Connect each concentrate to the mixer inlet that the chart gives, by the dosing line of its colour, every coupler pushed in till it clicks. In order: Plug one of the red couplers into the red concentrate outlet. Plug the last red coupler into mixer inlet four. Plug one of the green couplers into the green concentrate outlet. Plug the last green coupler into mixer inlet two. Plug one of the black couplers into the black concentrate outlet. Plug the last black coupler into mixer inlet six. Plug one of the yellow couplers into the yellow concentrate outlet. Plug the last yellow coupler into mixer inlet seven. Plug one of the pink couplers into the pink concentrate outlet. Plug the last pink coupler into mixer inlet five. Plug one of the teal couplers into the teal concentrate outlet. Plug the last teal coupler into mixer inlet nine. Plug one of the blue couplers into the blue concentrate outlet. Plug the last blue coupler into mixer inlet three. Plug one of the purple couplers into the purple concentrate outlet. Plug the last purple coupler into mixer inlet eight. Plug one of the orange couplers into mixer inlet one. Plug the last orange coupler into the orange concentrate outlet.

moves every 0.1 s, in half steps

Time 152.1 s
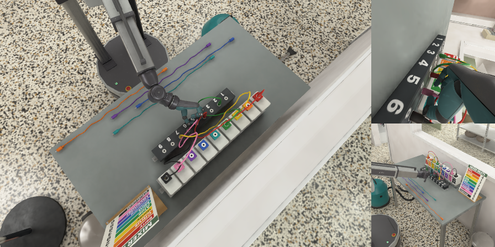C574 R518720315544548424586501551009t518528605i517570606m506535583r491532580l482532570e463683358

R462434557502506502500t500501499i501497499m500501503r500500499
R446422548506514506500m500501503r500499497
R430422529511524509500m500501502
R406446501517536511500i500499500
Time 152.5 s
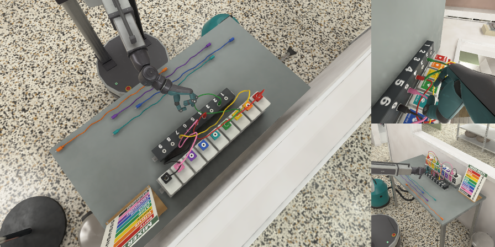C574 R507705324535553423591502542008t518529604i518567605m506536586r491532579l482532570e455668371

R385474479521546512500
R376494467523552512500
R376504463523558510500
R375510461519562507500
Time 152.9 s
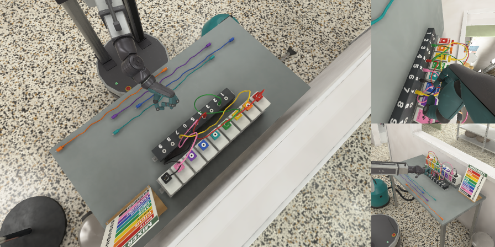C574 R485702321508565424599505515007t518529604i518567605m506536587r491531579l482532570e444659375

R373512460516564503500
R375514459510564501500
R375518457506564498500
R377522459502560496500
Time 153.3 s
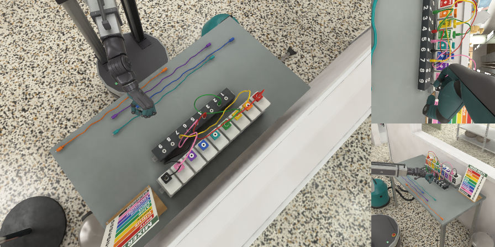C574 R454705313473573437594505466007t518529604i518567605m506536587r491531579l482532570e434659374

R375526459498558494500
R375534459496554494500
R383544461496548494500
R406566469500538494500
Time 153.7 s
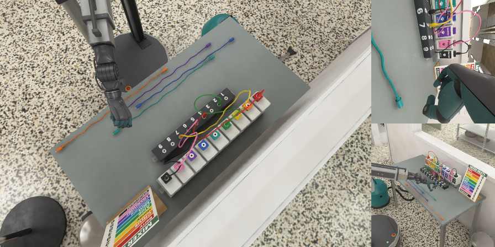C574 R428712306456574450575500434007t518529604i518567605m506536587r491531579l482532570e424665370

R436584477502528496500
R469582488504516498500
R488566495
R498538498502502500500
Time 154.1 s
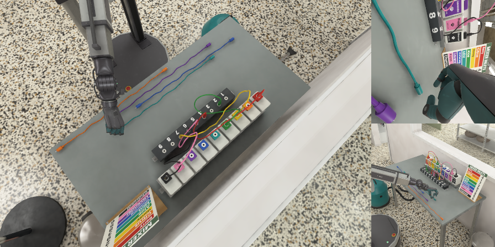C574 R419727303452576457566499425007t518529604i518567605m506536587r491531579l482532570e420678367

R500516498
hold
hold
R504508500
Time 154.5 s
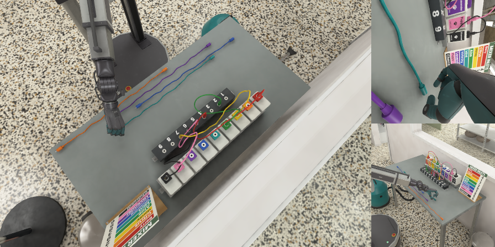C574 R419729303452577457566500425007t518529604i518567605m506536587r491531579l482532570e420679366

R506518500502498500500
R506522500
R502520500
R502518500
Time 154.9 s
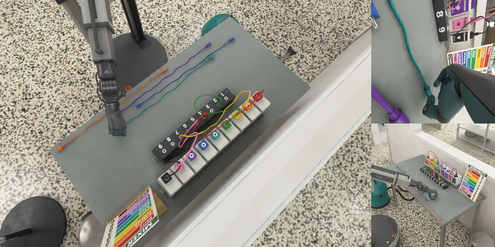C574 R420733304452577458567500425007t518529604i518567605m506536587r491531579l482532570e421682366

R500518498
R500516498
R500514500
hold
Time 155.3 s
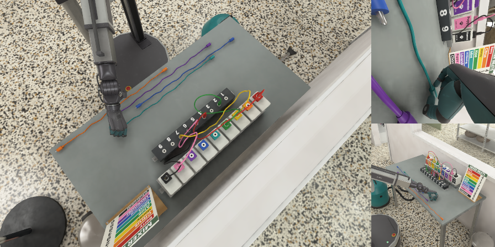C574 R420736303452577458567500425007t518529604i518567605m506536587r491531579l482532570e421685366

hold
Rt500501500i500498500
R500504498t500504500i501495499
hold
Rt500504500i501495499
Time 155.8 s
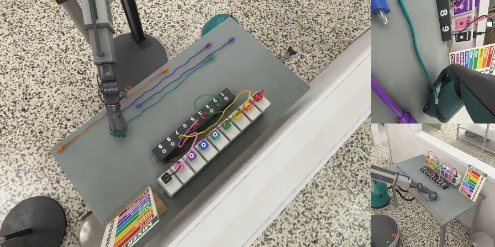C574 R420736303452577457567500425003t518532604i518563604m506536587r491531579l482532570e421685366

Ri501496499
Rt500502500i500496500
Rt500501500i500496500
Rt500501499i500498499
